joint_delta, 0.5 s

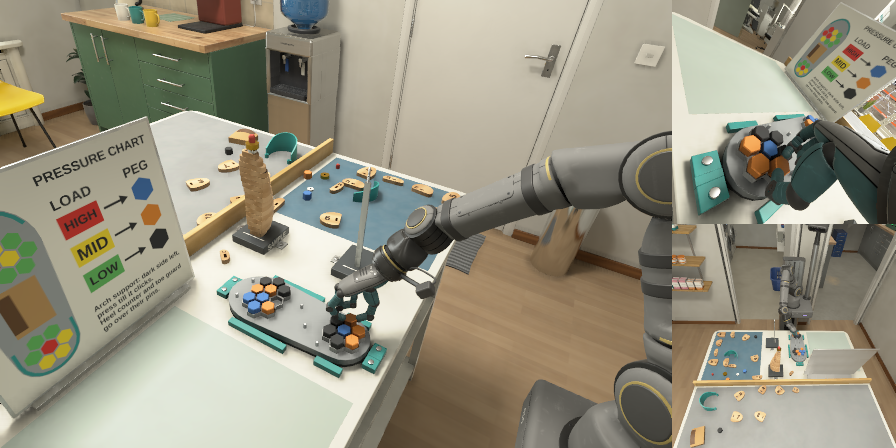R joints 47 24 32 115 47 30 -86, 487 -26 38, -2 14 -99, 86 50 5, 9, tips 14 24 91, 15 53 92, 5 38 53. Torso joints 514. Base. Camera 301 436 596, 36 -73 -58, -87 -48 7

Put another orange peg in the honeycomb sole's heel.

R500502500500500498499501t500499500i500501500m500500500 B500500500
